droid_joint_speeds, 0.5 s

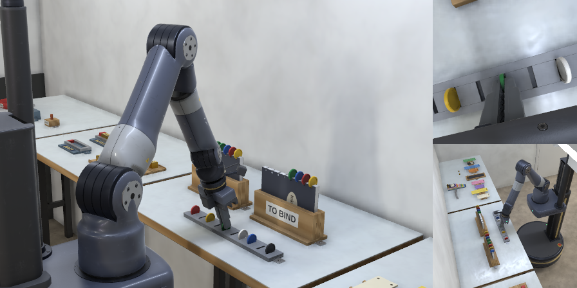R joints -22 46 102 -23 17 43, 493 150 852, 31 0 -95, 1 -100 0, 4. Torso joints 533. Base. Camera -542 -1137 1569, 59 76 -28, 79 -61 1

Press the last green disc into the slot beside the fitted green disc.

[0.05, -0.34, -0.05, 0.32, 0.36, -0.39, 1.00, 0.000, 0.000, 0.000, 0.000]
